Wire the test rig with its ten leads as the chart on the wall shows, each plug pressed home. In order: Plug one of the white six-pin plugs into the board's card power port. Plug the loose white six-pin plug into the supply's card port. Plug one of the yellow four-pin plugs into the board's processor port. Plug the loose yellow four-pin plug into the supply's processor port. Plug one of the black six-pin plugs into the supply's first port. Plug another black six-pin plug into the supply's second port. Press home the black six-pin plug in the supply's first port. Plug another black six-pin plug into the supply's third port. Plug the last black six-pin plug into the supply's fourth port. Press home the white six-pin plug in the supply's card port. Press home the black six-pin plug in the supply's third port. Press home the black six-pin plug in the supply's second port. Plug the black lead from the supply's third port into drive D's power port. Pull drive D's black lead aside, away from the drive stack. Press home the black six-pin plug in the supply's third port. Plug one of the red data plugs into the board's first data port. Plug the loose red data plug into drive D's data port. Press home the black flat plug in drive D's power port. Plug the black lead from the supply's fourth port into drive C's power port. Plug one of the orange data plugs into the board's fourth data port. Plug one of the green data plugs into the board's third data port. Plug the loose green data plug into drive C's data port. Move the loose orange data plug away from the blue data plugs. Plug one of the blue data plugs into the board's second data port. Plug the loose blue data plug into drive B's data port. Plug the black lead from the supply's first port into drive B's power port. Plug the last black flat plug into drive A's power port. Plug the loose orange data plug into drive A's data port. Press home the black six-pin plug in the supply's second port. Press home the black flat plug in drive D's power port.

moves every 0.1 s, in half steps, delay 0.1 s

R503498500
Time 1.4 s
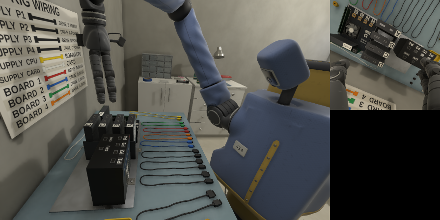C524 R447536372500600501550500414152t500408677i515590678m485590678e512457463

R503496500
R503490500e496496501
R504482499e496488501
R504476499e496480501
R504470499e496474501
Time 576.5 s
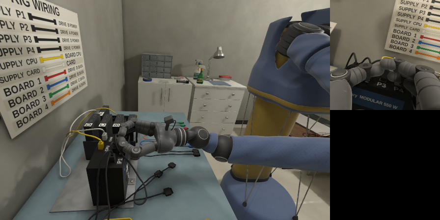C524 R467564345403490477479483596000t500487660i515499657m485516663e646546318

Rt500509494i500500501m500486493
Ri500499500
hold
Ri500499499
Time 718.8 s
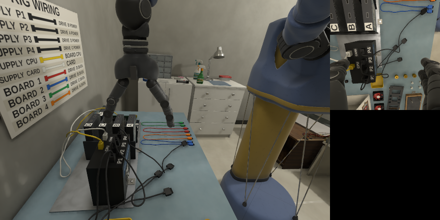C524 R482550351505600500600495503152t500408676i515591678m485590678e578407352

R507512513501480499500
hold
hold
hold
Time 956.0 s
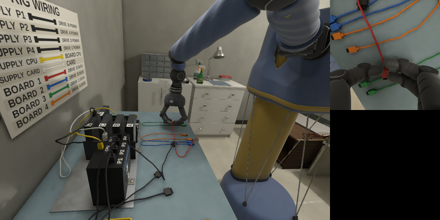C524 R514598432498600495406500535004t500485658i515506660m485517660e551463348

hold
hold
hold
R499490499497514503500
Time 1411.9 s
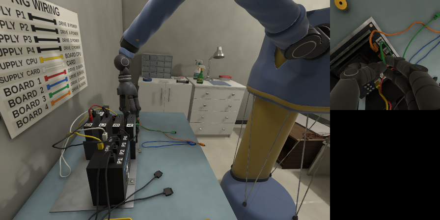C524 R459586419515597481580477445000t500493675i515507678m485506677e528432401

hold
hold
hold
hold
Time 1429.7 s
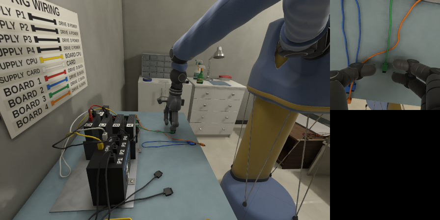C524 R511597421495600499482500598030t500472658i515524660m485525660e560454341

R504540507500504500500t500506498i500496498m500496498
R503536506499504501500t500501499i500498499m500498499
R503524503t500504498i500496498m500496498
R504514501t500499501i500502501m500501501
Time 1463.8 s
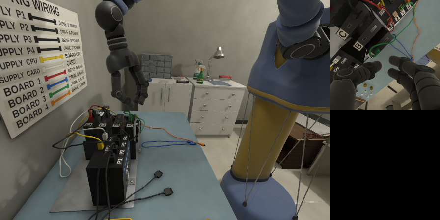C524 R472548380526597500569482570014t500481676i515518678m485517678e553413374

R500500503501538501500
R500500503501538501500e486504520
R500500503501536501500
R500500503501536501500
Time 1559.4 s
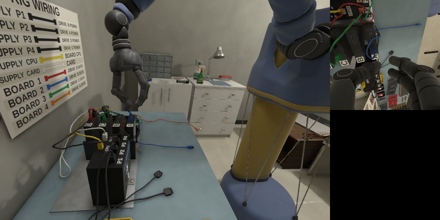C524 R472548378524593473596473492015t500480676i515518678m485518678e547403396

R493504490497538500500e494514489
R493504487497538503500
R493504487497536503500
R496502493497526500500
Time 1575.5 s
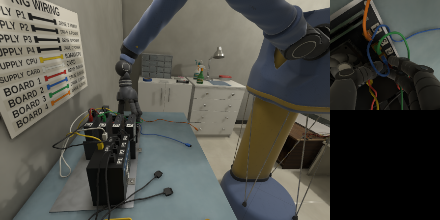C524 R460590412515593468586471458010t500482676i515516678m485513677e525436406

R504458507m500507502
R507450507t500501500m500503501
R511444509m500498500
R515438507
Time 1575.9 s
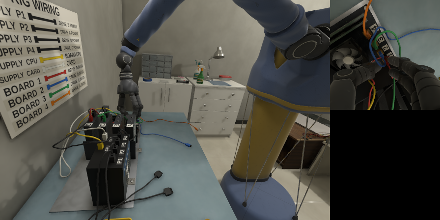C524 R461580413515593468586472458015t500481676i515517678m485520679e528431404

R518436504m500497499
R514458503
R506484503m500499500
hold
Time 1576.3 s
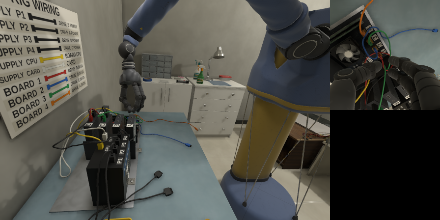C524 R464570414515593468586472458013t500482676i515517678m485517678e532423402

hold
hold
hold
hold
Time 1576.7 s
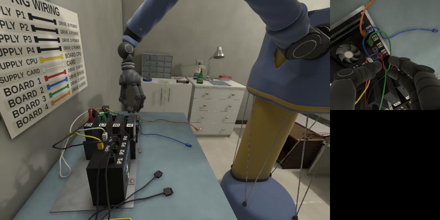C524 R463571414515593467586472458013t500482676i515517678m485517678e532424402

R504496501
hold
hold
hold
R518496499503486500500
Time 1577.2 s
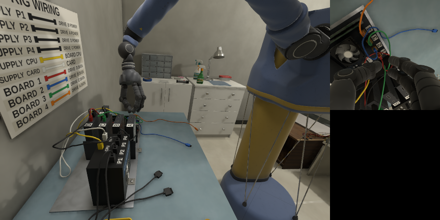C524 R464570414515593467586472458013t500482676i515517678m485517678e532424402

R535496496506472503500
R541496493508466506500
R541496493508464506500
R540496495508464503500
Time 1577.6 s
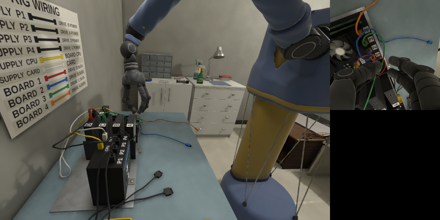C524 R470570412518595475594476475012t500482676i515517678m485517678e535423394

R540496495507466504500
R540496495507466504500
R541496493506466506500
R541496493506466506500
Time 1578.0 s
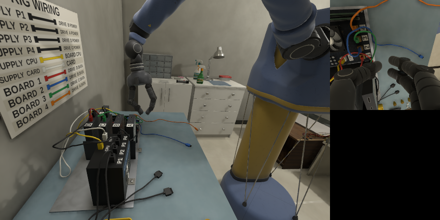C524 R479570411520597485598480500012t500482676i515517678m485517678e542424381

R541496493506466506500
R541496493506464506500
R540494495504464507500
R541496493504466507500e537512444
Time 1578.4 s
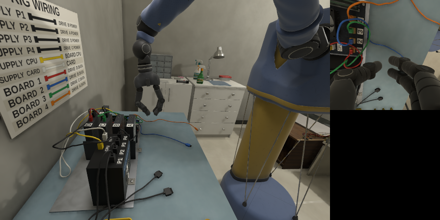C524 R487570409518598494596484525012t500482676i515517678m485517678e551425366

R541496493504466507500
R541496496503466509500
R538496496503468509500
R525496497503480506500
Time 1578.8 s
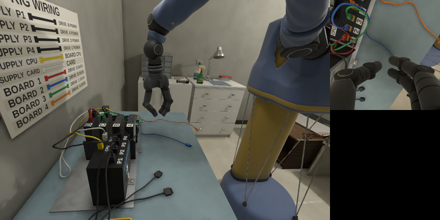C524 R496570408512599500587489548012t500482676i515517678m485517678e561427353

hold
hold
hold
hold
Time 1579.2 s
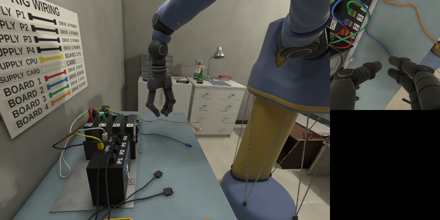C524 R497570408511599502584490553012t500482676i515517678m485517678e565428349

hold
Rt500496502i500503502m500503502
Rt500479507i500521506m500521506
Rt500453507i500547506m500544506
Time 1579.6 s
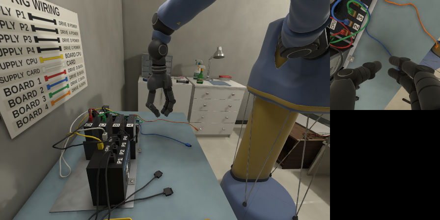C524 R498570408511599502584490553017t500479678i515519679m485519680e565428349

Rt500441500i500555501m500562499
Rt500452494i500551494m500548495
Rt500473494i500531493m500531493
Rt500485495
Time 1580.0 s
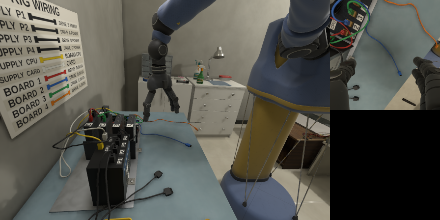C524 R497570408511599502584490553142t500417680i515581681m485581681e565428349

hold
Ri500502499
R518510496499492501500t500508500i500492500m500493500
R548534486500476506500t500513500i500488500m500489500
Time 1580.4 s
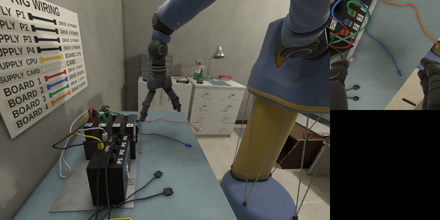C524 R498570408511599502584490553152t500407676i515589678m485589679e565428349

R570552480501466510500t500512500i500489500m500490500
R577556478501462510500t500509499i500490499m500491499
R577556481500462508500t500507499i500490499m500490499
R577558481498464510500t500506500i500489500m500490500
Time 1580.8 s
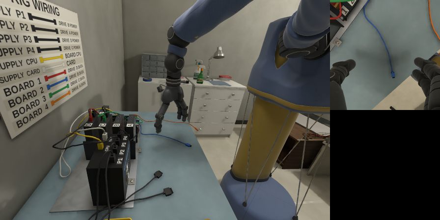C524 R512582403504600504568494573128t500423677i515573678m485575679e574436337

R575558480498464510500t500506500i500488500m500489500e543540458
R575556480497464508500t500507500i500488500m500489500e539542462
R558542485497472506500t500508500i500488500m500489500e527536471
R530518493500486503500t500508500i500488500m500489500
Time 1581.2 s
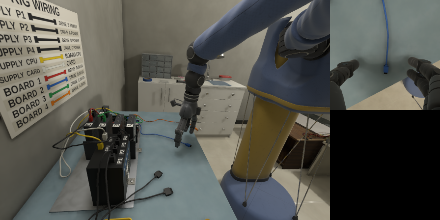C524 R527595399496600502547500589106t500431676i515559678m485561678e584444328

R507502499t500509500i500488498m500488500
Rt500509500i500488492m500489497
Rt500509500i500488487m500488491
Rt500509500i500488485m500487485
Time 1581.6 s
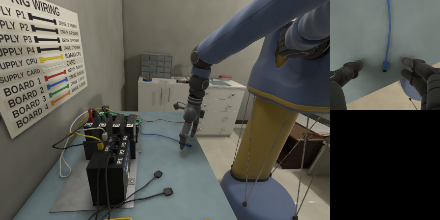C524 R529596398496600503543500590080t500442677i515542673m485546676e586446325

Rt500509499i500489490m500488486
Rt500512491i500490495m500490491
R500498500t500512486i500491498m500490496
Rt500512485i500494500m500493499
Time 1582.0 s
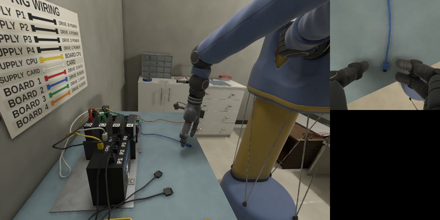C524 R529596398496600503543500590051t500456671i515529660m485531661e586446325

Rt500510490i500497500m500495499
Rt500508496m500497500
Rt500506499
Rt500505500
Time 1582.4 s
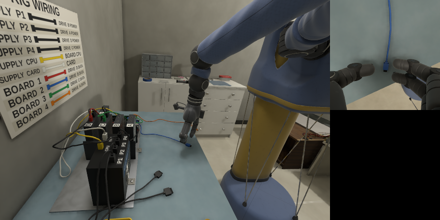C524 R529596397496600503543500590033t500469659i515524660m485525660e586446325

Rt500499500
R503510506t500503499i500499499m500499499
R504534510499502501500t500506498i500496498m500496498
R504542510t500502500i500499500m500499500
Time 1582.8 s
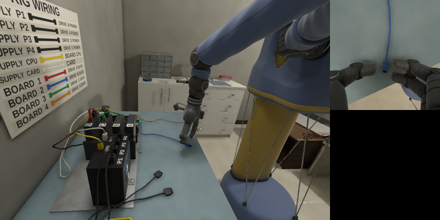C524 R529599398496600503544500590029t500472658i515524660m485524660e586447325

R504530507t500504499i500496499m500496499
R503518503t500500501i500501501m500501501
R503512503
R504508501
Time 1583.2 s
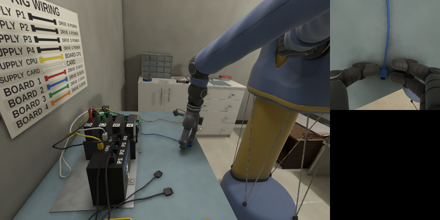C524 R529606399495600502544500590023t500476658i515522659m485521659e583453326

hold
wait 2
R501496501m500502501
R501492501
Rm500502501
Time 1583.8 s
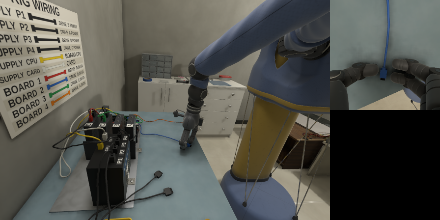C524 R529606399495600502544500590025t500475658i515523660m485523660e582454325

R503496503m500500501
R503502503m500499500
R501504501
hold
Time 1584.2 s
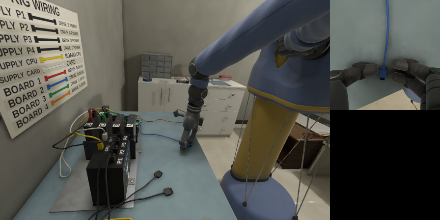C524 R530606399495600502544500590025t500475658i515523660m485523660e582454325

hold
Rt500504500i500496500m500497501
Rt500505500i500495500m500496501
Ri500495500m500496501
Rt500503500i500495500m500496501
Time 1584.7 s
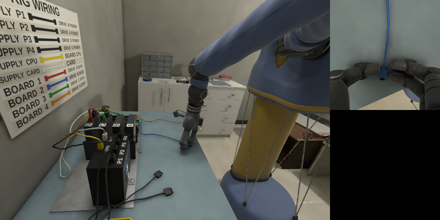C524 R530606399495600502544500590018t500479658i515519660m485520659e582454325

Rt500503500i500495500m500496501
Rt500503500i500495500m500496501
Rt500503500i500495500m500496501
Rt500504500i500495500m500496501
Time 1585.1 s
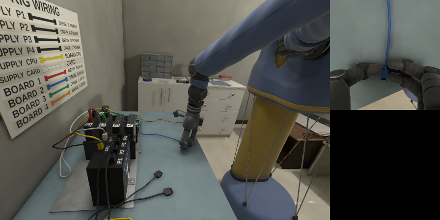C524 R530606399495600502544500590010t500482659i515514660m485516659e582454325

Rt500499500i500495500m500500501
Ri500495500
Ri500494499m500501500
Ri500494500
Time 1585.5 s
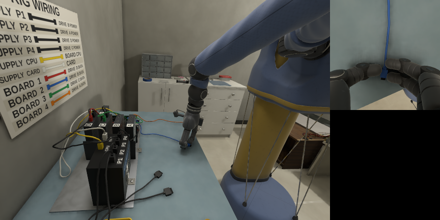C524 R530606399495600502544500590007t500482659i515509661m485515660e582454325

Rt500501500i500498500
Rt500503499i500499498m500498500
Rt500506498i500497497m500496499
Rt500507497i500496497
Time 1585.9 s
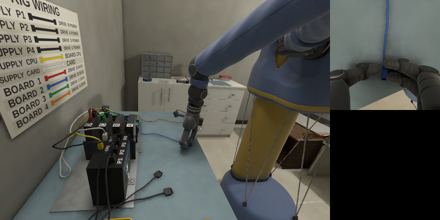C524 R530606399495600502544500590006t500482659i515507660m485515659e582454325

hold
Rm500496499
hold
hold
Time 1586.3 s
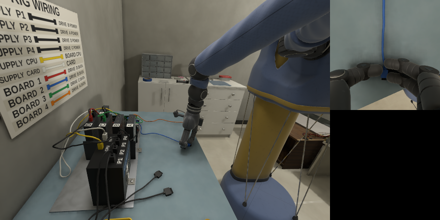C524 R530606399495600502544500590004t500484658i515507660m485515659e582454325

hold
R501496504
R503490506500498500500
R504486513500494500500
R514484537500482500500i500495498m500495498
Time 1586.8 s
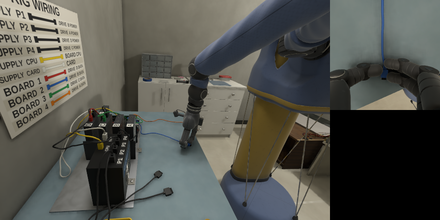C524 R530606399495600502544500590004t500484658i515507660m485515660e582454326

R523488561499472501500e462508521
R529492570499468501500e453512526
R533494568500466500500t500506498i500495497
R539496560500468500500
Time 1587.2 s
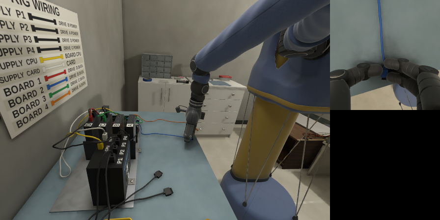C524 R534604410495600501527501596004t500484658i515507661m485515660e576455329

R543498553500470500500
R545498549500472500500t500506497m500494498
R545500546500474500500
R545502540500476500500
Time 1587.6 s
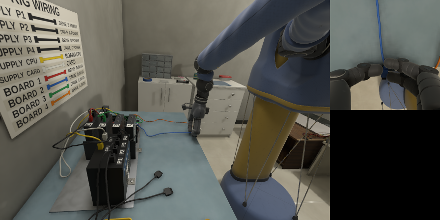C524 R542604421494600500504500600004t500484659i515507661m485515660e569458334

R542504534500478500500i500494497m500494497
R532506522500486500500
R525508512
R513506504
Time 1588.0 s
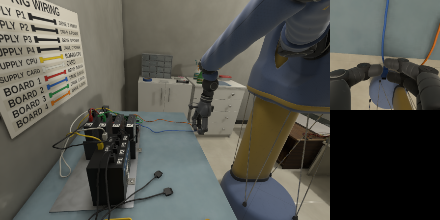C524 R551605428494600499488500599004t500484659i515506661m485514661e562461338

hold
R501498501
hold
hold
hold
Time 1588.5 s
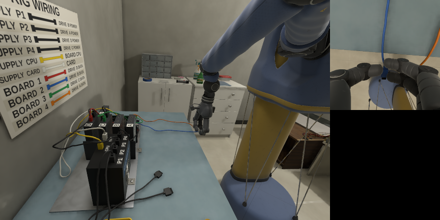C524 R552606428494600499488500599003t500484659i515506661m485514661e562462338

Rt500503498i500499498m500497498
Rt500497500i500509499m500503499
Rt500492501i500515499m500508499
Rt500491502i500515500m500509500
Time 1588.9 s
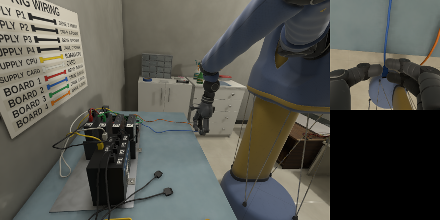C524 R552606428494600499488500599008t500483658i515511660m485515660e562462338

Rt500494500
Rt500498499i500504500m500502500
hold
hold
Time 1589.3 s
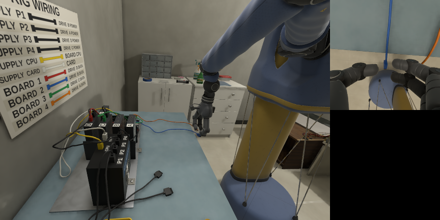C524 R552606428494600499488500599025t500476659i515523660m485523660e562462338

hold
hold
hold
hold
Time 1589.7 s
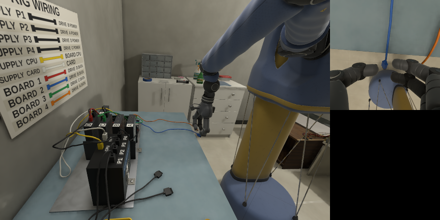C524 R552606428494600499488500599025t500476658i515523660m485523660e562462338

hold
hold
hold
hold
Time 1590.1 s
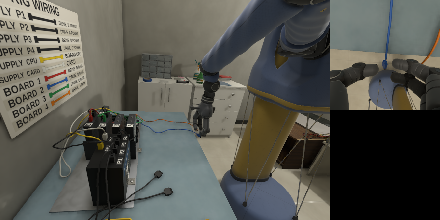C524 R552606428494600499488500599025t500476658i515523660m485523660e562462338

hold
hold
R501498501508504509500
R499502501517510517500
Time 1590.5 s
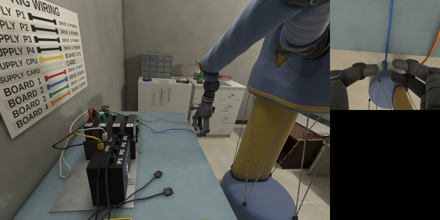C524 R552606428494600500489500599025t500476658i515523660m485523660e562462338

R500502500521512521500
R501502501522512523500e631558411
R499504501524512522500e637550420
R497504500525512520500
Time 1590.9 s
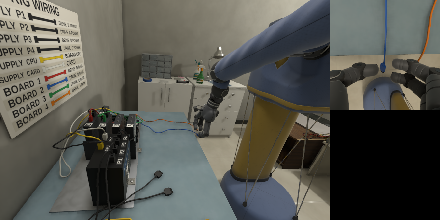C524 R551607429480597516499483599025t500476658i515523660m485523660e582470322

R496504501525512520500
R499504501527512519500
R499508499525512517500
R499512499525512517500
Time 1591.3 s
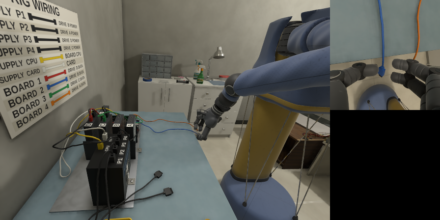C524 R550608429470589535510467594025t500476658i515523660m485523660e613484309

R496514499524512516500
R499514499522510514500e602560493
R499508499515506510500
hold
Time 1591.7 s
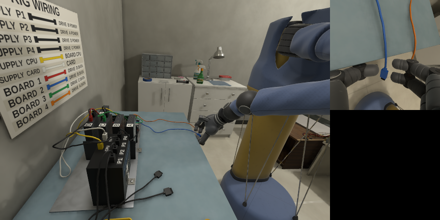C524 R549611429464578551521454586023t500477658i515523660m485523660e639499305

hold
Rt500498501
Rt500503501i500497500m500497500
Rt500505501i500495500m500495500
